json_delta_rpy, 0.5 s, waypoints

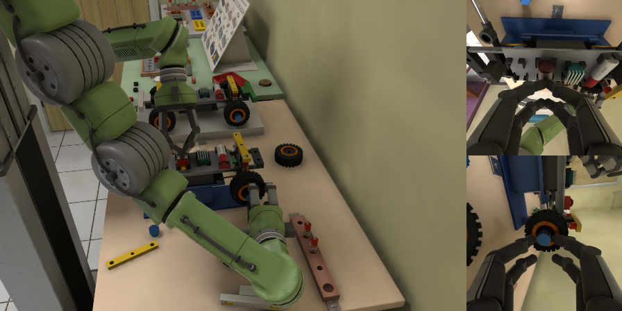R 445 -182 92, 11 98 -18, 4 17 98, 25, tips 19 -20 147, 18 20 147, -18 20 147, -18 -21 147. L 285 -80 173, 1 -57 -82, 100 1 0, 0, tips 18 8 147, 18 -4 144, -18 -5 147, -18 7 147. Base. Camera 281 -809 670, 14 80 -58, 99 -17 0

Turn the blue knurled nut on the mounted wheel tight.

{"right": {"position": {"x": -0.9, "y": 1.3, "z": 6.3}, "rotation": {"roll": -3.6, "pitch": -23.2, "yaw": 3.9}, "grip": 0.03, "thumb": {"thumb_x": -0.1, "thumb_y": 12.3, "thumb_z": -3.6}, "index": {"index_x": 0.0, "index_y": -18.1, "index_z": -6.3}, "middle": {"middle_x": 0.0, "middle_y": -17.0, "middle_z": -5.1}, "ring": {"ring_x": 0.0, "ring_y": 16.4, "ring_z": -5.1}}, "left": {"position": {"x": 0.2, "y": 0.8, "z": -11.0}, "rotation": {"roll": 0.1, "pitch": 0.2, "yaw": -0.2}, "thumb": {"thumb_x": 0.3, "thumb_y": -5.5, "thumb_z": -3.0}, "index": {"index_x": 0.0, "index_y": 7.4, "index_z": -1.3}, "middle": {"middle_x": 0.0, "middle_y": 10.1, "middle_z": -4.8}, "ring": {"ring_x": 0.0, "ring_y": -10.2, "ring_z": -4.9}}}
